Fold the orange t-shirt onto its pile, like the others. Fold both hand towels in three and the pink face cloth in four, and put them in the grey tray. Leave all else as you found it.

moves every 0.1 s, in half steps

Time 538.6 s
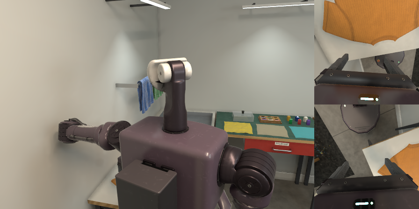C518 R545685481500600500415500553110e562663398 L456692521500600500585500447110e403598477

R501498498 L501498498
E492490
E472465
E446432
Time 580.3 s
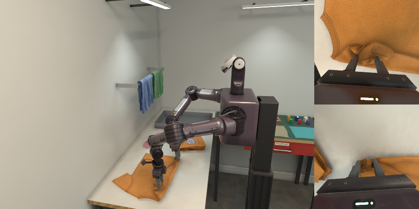C518 R532720618517598495474499403037e564610665 L498720542508600498526500597050e519609488

hold
R502500499
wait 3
R502498499500500500463 L502498499500500500460
L502498499500500500460
L502498499500500500460
hold
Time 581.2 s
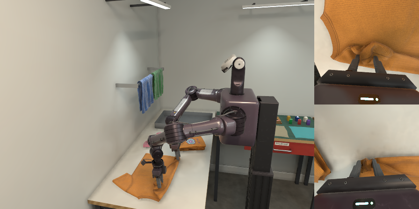C518 R532720617517598495474499403027e564611665 L498720542508600498526500597035e519609488

L502500499500500500460
L502500499500500500490
L502498499500500500493
hold
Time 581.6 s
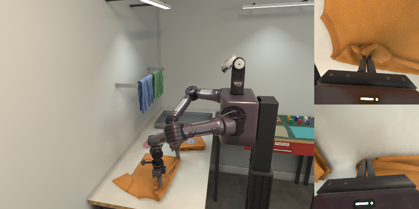C518 R532720617517598495474499403004e564610665 L498720542508600498526500597004e519609488

hold
hold
L504498501500500500493
hold
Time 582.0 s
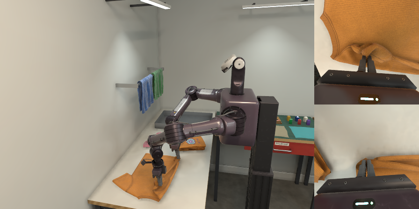C518 R532720617517598495474499403004e564610665 L498720542509600498526500597004e519609488

L502500499
hold
hold
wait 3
R504492501501500502500 L508484498
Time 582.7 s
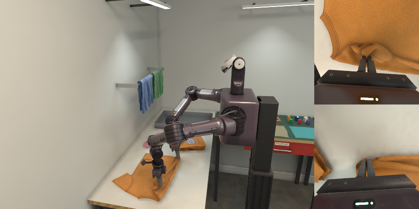C518 R532720617517598495474499403004e564610665 L498720542509600498526500597004e519609488

R506486500501500504500 L514468496501500502500
R510480499502498506500 L523452494
R515478500504498507500 L533442491501500504500
R518478499504500507500e509482510 L542444489e511468472
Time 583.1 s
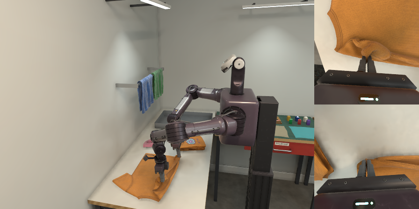C518 R534717618513599497475500403004e566608667 L503710541507600498526500597004e521604482

R520482499502500508500 L550456486501500504500
R523490500502500508500 L558474484
R527498499503500510500e517510516 L564492483501500504500
R527502499502500508500e516518514 L566502482
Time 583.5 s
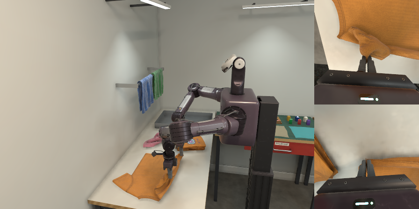C518 R539714617507600498475500403004e570607671 L515704538504600499526500597004e524601474

R527504499502500506500e516518514 L568506482501500504500
R527506499502500506500 L568510484501500504500
R528508497502500508500 L568514484501500504500
R528510497502500508500 L568518482501500504500
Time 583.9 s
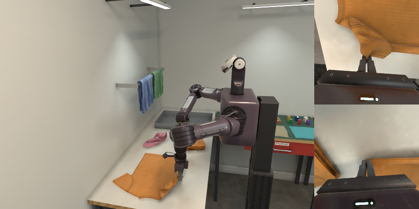C518 R544716617501600500475500403004e573610674 L530707534500600500526500597004e527603469

R528512497502500508500e507506502 L566520482502500506500e508532483
R528512497502500508500e507512502 L560526484502500506500e512540484
R526514497502500508500e515524508 L556534485502500506500e514552482
R524516498502500506500e517532510 L552542486502500508500e515552488
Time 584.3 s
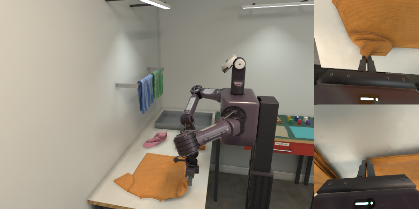C518 R550719616496600502475500403004e576613675 L543713531496600502526500597004e530612465

R524516498502500506500 L548546487500500508500e513554486
R520514499502500506500 L537538490e514546490
R514510498501500504500 L525528493501500504500e514532490
R508506498501500502500 L514514496e510516491
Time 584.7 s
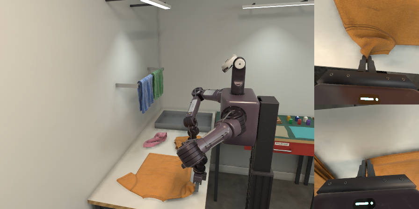C518 R554722616492600502475500403004e578617676 L551721529492600502526500597004e533622462

hold
hold
hold
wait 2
R506500500 L508502498
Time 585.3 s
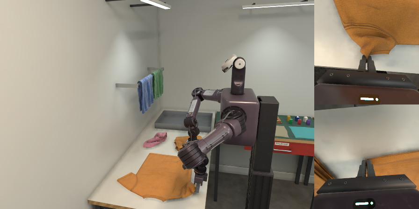C518 R554722615492600502475500403004e578617676 L552722528491600502526500597004e533623462

R513502501499502498500 L514504496499498498500
R519504501 L521506494499498496500
R523506502499500496500 L525506493499500496500
R521506503499500496500 L523506494499500496500
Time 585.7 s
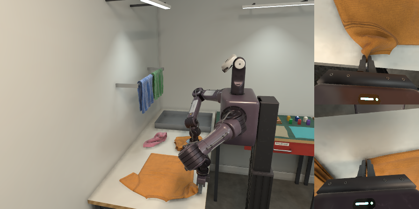C518 R557723616493600502474500403004e579618677 L555723527494600502525500597004e534624462

R517504502e510510506 L515504496
R511504501e509514504 L508502498
R504504501499500498500
hold
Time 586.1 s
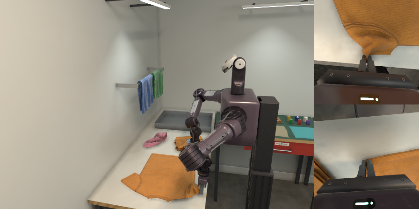C518 R559723616494600501474500403004e581619678 L557724527495600502525500597004e534625461

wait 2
R504502501
L502500499
R502500501
hold
R502502501 L502500499
R502502501500500500510 L502502499500500500506
R503500503500500500506 L502500499
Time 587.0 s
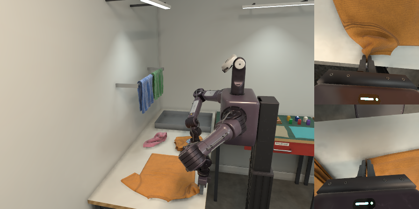C518 R559723616495600501474500403004e581619678 L557724527495600502525500597004e534625461

R504500507500500500514 L502498499500500500516
R505502509
R502500508502500499519 L502500499498500501519
R502498506
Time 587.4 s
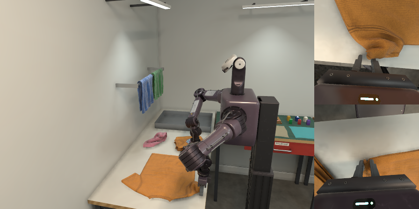C518 R560724617495600502474500403026e583619679 L557724527495600501525500597030e534625462

R502498506500500500510 L502500499500500500510
R503500505
R505500505
hold
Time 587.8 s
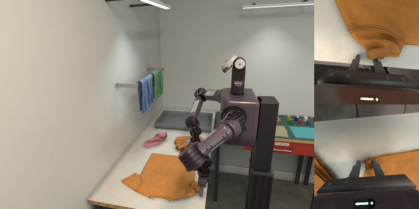C518 R560724618495600502474500403036e584619680 L557724527495600501525500597040e534625462

hold
hold
R500480500500496500500 L500482500500506500500
R500462500500488500500 L498464501500514500500
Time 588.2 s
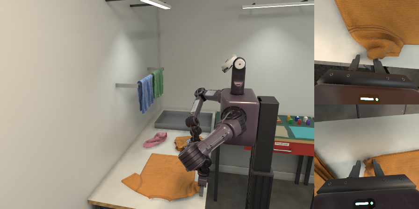C518 R560722619495600501476500403036e584618680 L557723527495600501527500596040e534624462

R502460499500478500500 L498460501500522500500
R502470499500472500500 L500468500500530500500
R502480499500468500500 L499480502499534498500
R501490498500466500497 L499490502498534499497
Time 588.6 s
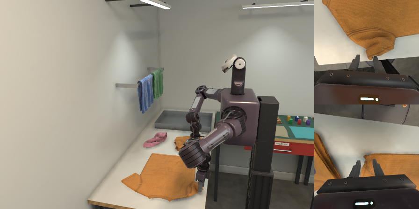C518 R560715619495600500496500400036e586614682 L557716527496600502547500588040e534621460

R499494498502466499500e491488498 L499494502498534501500
R499496498502466499500 L499494502500534500500
R499494496501466498500 L499494502500534500500
R501494496501466498500 L499494502498534501496e490490509
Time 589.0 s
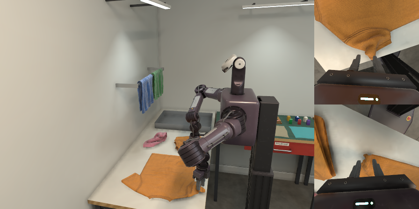C518 R560714618496600500522501402033e584612681 L556715528497600503568500573037e533619461

R501494498500466500500 L499494502498534501500
R501494498500466500500 L497494503498534499500
R499494496502466499500 L497494503498534499500
R499494496501466498500 L497494503500534500500
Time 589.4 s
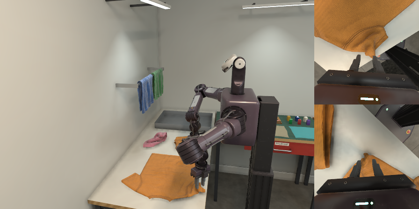C518 R559713618496600500547501412033e583611680 L555714528498600502585501552036e532618463

R499496496499466498497 L497494505500534500500
R498496494500466500500e490490494 L497494505500534500497
R499494496500466500500 L495494505498534501500e489490511
R499494496502466499500 L495494505498532499500
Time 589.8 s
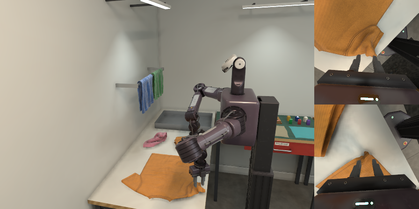C518 R559712617498600499569501427030e582609680 L554713529498600502596501528035e531616464

R498496494502466499500 L495494505498532499497
R498496494499466498500 L495496505500534500500
R498494494499466498500 L495496503500534500500
R497494495502466499500 L495494503498534501500
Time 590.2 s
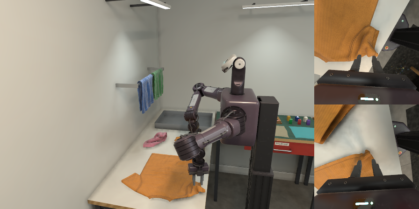C518 R558711616499600499584500445030e580608678 L552712530500600501600500506032e529615465

R497494495502466499500 L495494505498534501500
R498496494500468500500e487488491 L495494505499532498497e493486512
R499496496500474500500 L495496505500526500500
R499496498500482500500 L499496502500520500500
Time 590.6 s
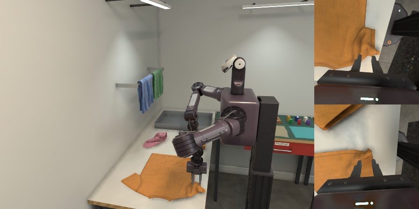C518 R557710614500600499595500470030e577606677 L551711532500600500598500479029e528613468

R501498498500490500500 L501498502
hold
hold
hold
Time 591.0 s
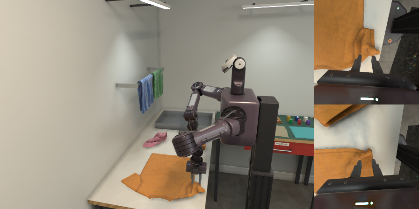C518 R557710614500600499597500474030e577606676 L550710532500600500597500474029e527613468

R504508501500500500497 L508506500
R509516502 L516514500
R511524503 L523524502
R514532505502502499500 L528532503498500501503
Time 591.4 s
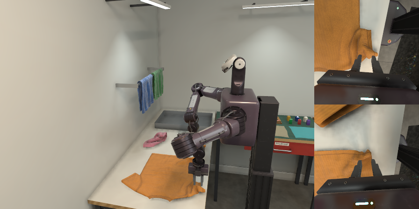C518 R558715615500600500597500474027e577608676 L554715532500600500597500474029e527615470

R513538503 L525536501
R511538501 L521538501
R506530500 L513532501
R504522499 L506522500
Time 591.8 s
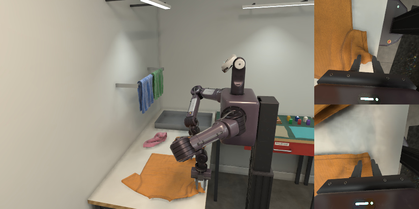C518 R560722615501600500596500474027e576613676 L557722533500600499597500474032e526621473

R502512499501500502497 L502512499501500502497
R502504499500500500509
hold
R502498499 L502498499500500500496
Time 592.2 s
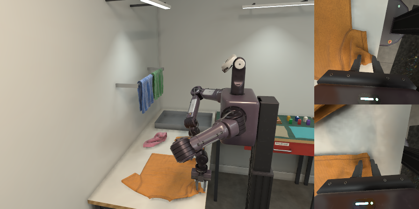C518 R560724615501600500596500473024e576614675 L557723533500600499597500474032e526623473

L502498499500500500510
L502498499500500500503
hold
hold
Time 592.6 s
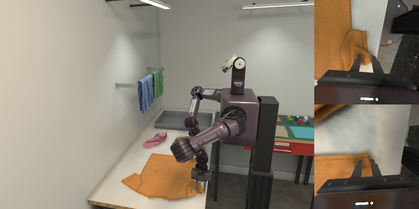C518 R560723615501600500596500474026e576614675 L557723533500600499597500474031e526622473

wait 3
R502500499 L500500500
R502502499 L502502499
R502504499 L502502499
R502504499
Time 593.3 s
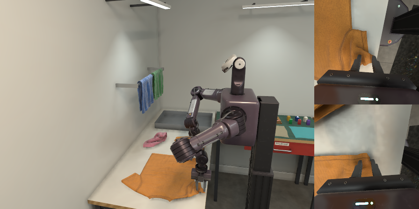C518 R560724615501600500596500474026e576614675 L557724533500600499597500474031e526623473

R502504499 L502502499
R500504500
R500504500
L500502500
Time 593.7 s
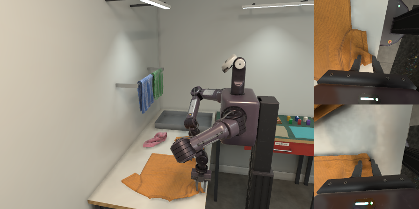C518 R560725615500600500596500474026e576615675 L557724532500600499597500474031e526623473

hold
hold
R500502500500500500495 L500502500500500500494
R498502501 L498502501
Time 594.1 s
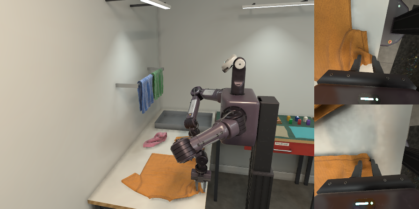C518 R560725615500600501596500474026e576615675 L557725533500600499597500474031e526623473

R496504501500500500490 L496500501500500500490
R496504501 L494502502500500500490
R498502501500500500494 L496502501500500500490
R498502501 L496502501500500500490
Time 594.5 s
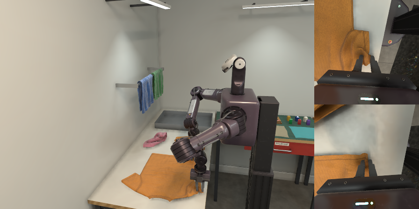C518 R559725615500600501597500474011e575614675 L556725533500600499597500474022e526623473

R498502501498500501497 L496502501500500500490
R496502501 L494502502501500502490
R497502503 L494502502501500502490
R494502502 L494502500500500500494
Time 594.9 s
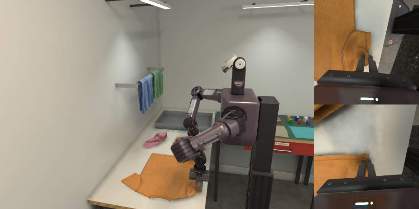C518 R558725616500600500597500474006e576614675 L555725533500600500597500474007e526623473

L494504500500500500494
R498504501 L498504501
hold
R501502502
L500502500500500500490
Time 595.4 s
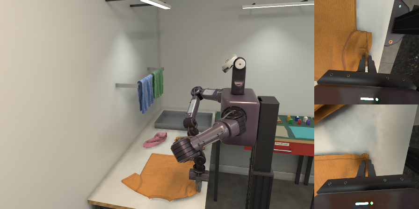C518 R558725616500600500597500474006e576614675 L554725533500600499597500474006e526622473

hold
R500502500 L500504500
hold
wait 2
R498498501 L494492502
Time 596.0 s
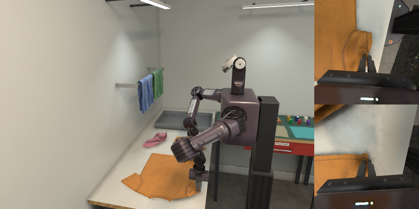C518 R558725616500600500597500474006e576614675 L554725533500600499597500474005e526622473

R494492502 L485480504
R490486503500500500495 L475466507
R490482503 L469456508501500502500
R490482503 L465454509
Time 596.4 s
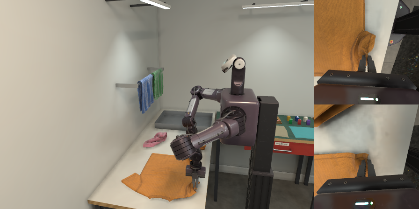C518 R556723616500600500597500474006e576613675 L550719534500600500597500474005e526618472

R488484503 L461456508500500500500
R485484504498498494500 L457460510499500496500
R485486506499498488500 L456464512497500490500
R485488504498500486500 L456466512497500488500e493474506
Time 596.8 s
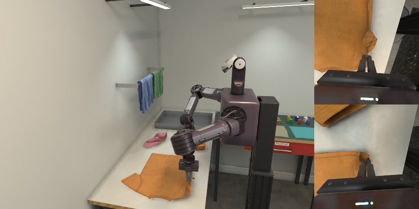C518 R552719617505600499597495475004e575611675 L539709537503600499597497474005e526612471

R483490505496500486500 L456468512497500488500e492476510
R483492505496500485500 L454476512497500488500e490478517
R485494504495500483500 L452486513496500486500e485476529
R485496504495500481500 L452500513496500485500e481478538
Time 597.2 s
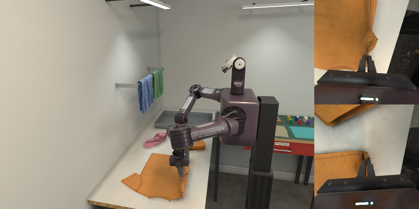C518 R548717618517599496595483475004e572610672 L528704540513599497596487474005e523607475

R485500504495500481500 L451514511495500483500e481494546
R486506504495500481500 L455526510495500483500e480512547
R486508504495500481500 L459532511496500485500e483518552
R486508504495500481500 L461534508496498486500
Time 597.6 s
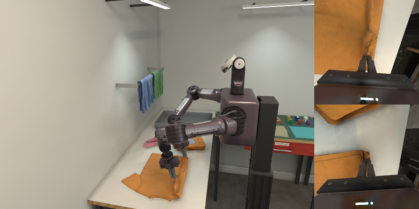C518 R544718619532595492591468476004e567611668 L518709543526596493593473475005e520607485

R488508503495500481500 L463536508496500485500
R491508505495500483500 L463538508496500485500
R488510503496500485500 L465538509496500486500
R492510502496500486500 L475532507497500490500
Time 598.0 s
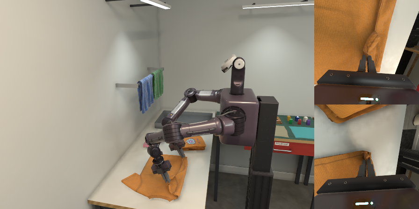C518 R541720620544589488586454478004e561614661 L509718545537592490589461476005e517613498

R498506501497500490500 L485522504498500494500
R500502500 L494512500499500496500
R502500499
hold
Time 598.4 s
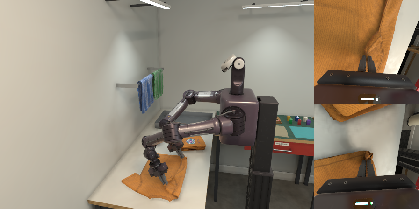C518 R540721620548587487584450478004e559616658 L506721545541591490588458476005e517616504

hold
hold
R497500503 L494498502501500502500
R493498504499500498500 L488500503499500504500
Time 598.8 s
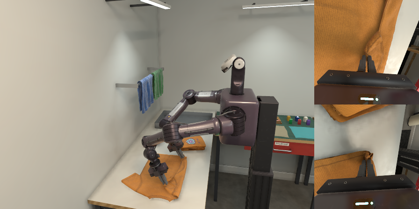C518 R540721621548587487584450478004e559616658 L506721545540591490588459476005e517616504

R491498506 L486500504500500506500
R491500506 L488500503502500506500
R497500503
L500500500
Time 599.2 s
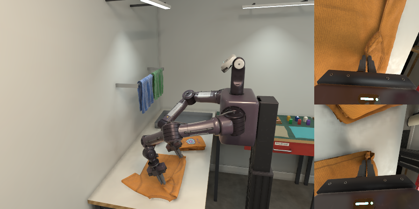C518 R538721622549586487584450478004e558616656 L503721546537592490589462476005e517616504

hold
L502498499
hold
R502498499500502500516 L502498499501500502517
hold
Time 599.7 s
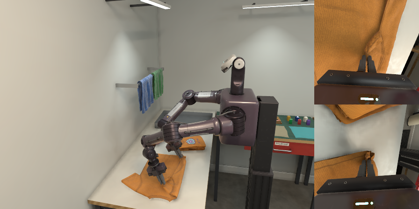C518 R538721622549586487583450477004e558616656 L503721546536593490590463476005e517616504

hold
hold
hold
hold
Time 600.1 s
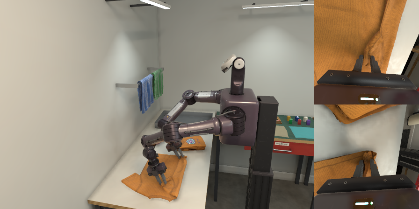C518 R538721622549586487583450477020e558616656 L503721546536593490590463476022e517615504

hold
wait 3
R501498502504498507500 L499498498501500504500
R495496503506498515504 L496496499503500510504
R481488507506500523500 L483488505504498515500
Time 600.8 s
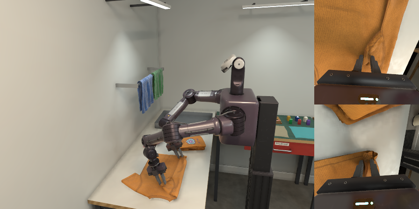C518 R536721622542590490587457477020e560615658 L502721546532595492591467476022e517615502

R470480510507500527505 L469480508505500519505
R460474513508500531500e514466521 L459474511506500521500
R450470515508500531500e513470517 L456472514506500521500
R443466518508500529500e509474512 L449468518506500521500e501474504
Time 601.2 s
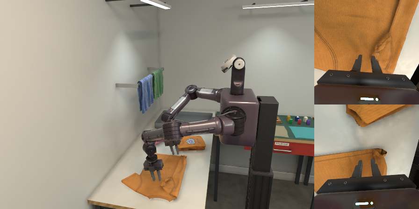C518 R526715626520598496595479475025e564608664 L492715549516599496595483475027e517611498

R439464521507500525500 L443464519505500519500
R437462519504500524500 L440460522505500517500
R437464519506500521500 L443462519504500515500
R450470515504500515500 L455470516504500514500
